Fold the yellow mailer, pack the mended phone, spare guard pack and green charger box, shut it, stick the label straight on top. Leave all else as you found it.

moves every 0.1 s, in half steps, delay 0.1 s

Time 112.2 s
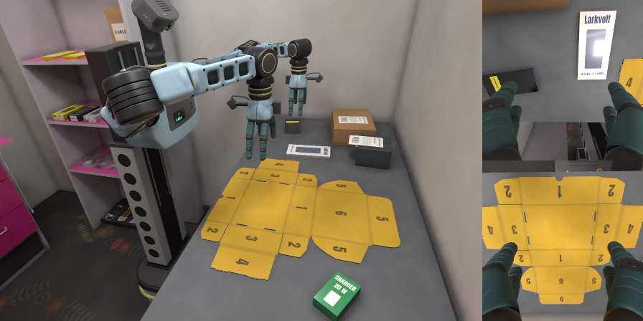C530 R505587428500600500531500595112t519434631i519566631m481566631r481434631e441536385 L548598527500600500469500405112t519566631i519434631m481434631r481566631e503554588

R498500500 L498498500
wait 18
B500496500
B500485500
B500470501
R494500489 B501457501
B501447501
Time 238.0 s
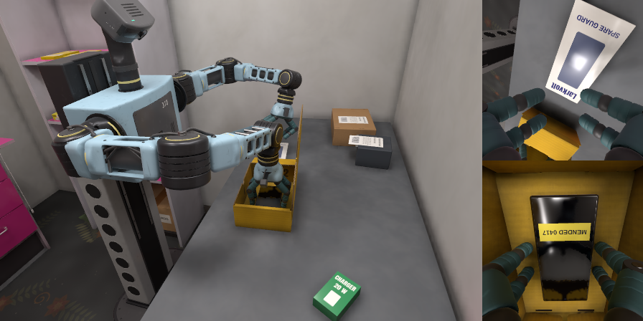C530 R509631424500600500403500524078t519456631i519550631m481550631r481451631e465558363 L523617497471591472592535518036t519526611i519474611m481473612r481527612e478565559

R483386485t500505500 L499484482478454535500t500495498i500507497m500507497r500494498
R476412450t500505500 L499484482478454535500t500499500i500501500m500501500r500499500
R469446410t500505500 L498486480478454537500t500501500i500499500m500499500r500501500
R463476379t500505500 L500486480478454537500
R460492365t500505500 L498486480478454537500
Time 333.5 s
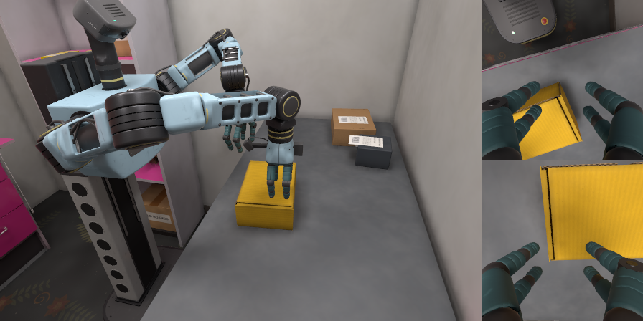C530 R515605403500600500518500598054t518465631i519535631m481536631r481465631e448541366 L491603464506600506557491582053t519534632i519465631m481465631r481535631e478536536

R495500493500404500500t500512500i500488500m500488500r500512500 L614518536512544460500t500488500i500512500m500512500r500488500
R495498493500396500500t500512500i500488500m500488500r500513500 L627518541514550456500i500506500m500506500r500495500
R495498493500394500500t500511500i500488500m500488500r500512500 L625514541514552454500t500495500i500506500m500506500r500495500
R493498493500392500500t500509497i500486496m500487496r500514496 L621512539515552451500t500498499i500502499m500502499r500499499e492514529
R493498493500392500500t500503500i500496500m500496500r500504500 L616506538515552449500t500492497i500512496m500512496r500488497e491518534
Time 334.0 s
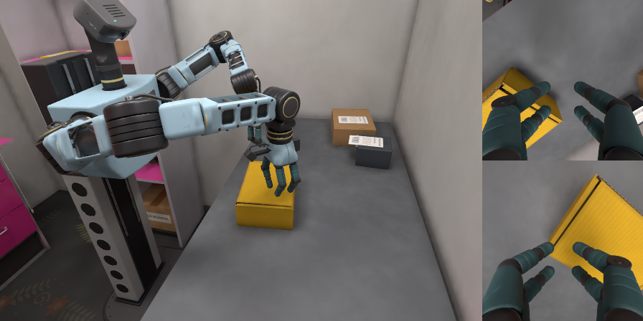C530 R514605401500600500454500589020t518483631i519519631m481519631r481482631e447543363 L515607472534594508574468560028t519521632i519478631m481477631r481524631e478538539

R493498491500392498500t500509497i500487495m500487495r500514495 L616504538515554449500t500499500i500502500m500503500r500497500e490530542
R495498491500392498500t500518492i500475487m500474487r500526486 L617502540515556449500t500494499i500509498m500509498r500491498e489544550
R495498493498398500500t500503499i500495499m500496499r500505499 L619502540515556449500t500503501i500497501m500497501r500502501e488558554
R495500495498428500500t500492503i500509504m500508504r500490504 L619500542515554449500i500497501m500497501e485564553
R496500499500462500500i500510505m500509504r500489504 L619500542513554450500
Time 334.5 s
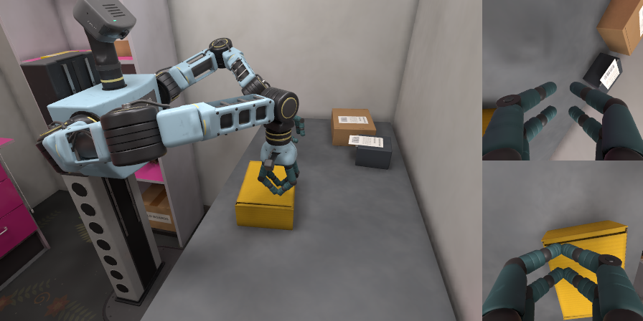C530 R513605400500600500405500531000t518492628i519506627m481508628r481494628e447546361 L541608479566575497574437524018t519518630i519484630m481483630r481517630e475545548

Rr500492502 L621500543513552450500r500502501e485560538
Rm500503501 L626502545513550452500
L630506546514548454500
Ri500501500 L626516545512546456500
L600540536509536466500
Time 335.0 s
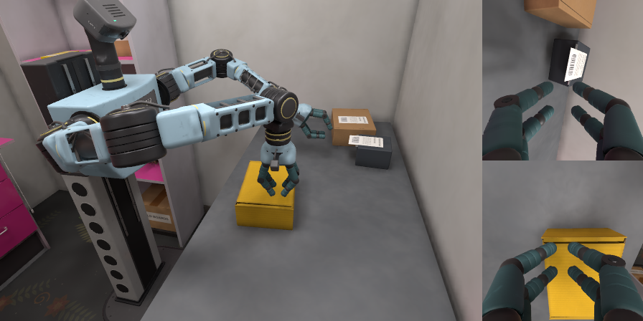C530 R513605400500600500402500521013t518485631i519514631m481515631r481485631e447546360 L569608488582551475552415493023t519520631i519481631m481480631r481520631e473556555

L566560525507522479500
R498498498 L532550514
L513528506501504496500
hold
hold
